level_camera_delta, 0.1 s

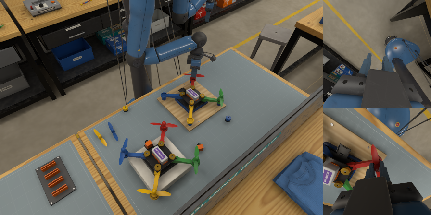R 182 839 911, 0 100 0, 14 0 99, 17. L 326 810 1458, 0 100 0, -20 0 -98, 33. Base. Camera 1720, 0 78 62, 100 0 0

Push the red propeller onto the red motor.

R500500500500500500531 L500500500 B500500500
